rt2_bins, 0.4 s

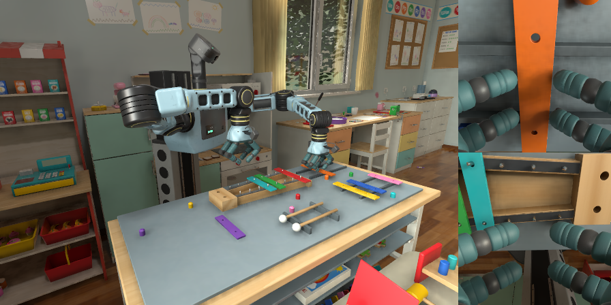R 343 -201 125, -1 -1 -100, -51 -86 1, 21, tips 19 -18 109, 19 19 109, -19 19 109, -19 -18 109. L 534 135 15, 0 0 -100, -50 -86 0, 24, tips 19 20 109, 19 -20 109, -19 -21 109, -19 20 109. Base. Camera 701 -904 390, -48 84 -27, 87 49 -4

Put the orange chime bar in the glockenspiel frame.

0 128 128 128 128 128 128 207 128 128 128 128 128 128 128 128 128 128 128 128 128 127 128 126 129 128 221 128 124 128 128 132 128 128 132 128 128 124 128 128 128 128
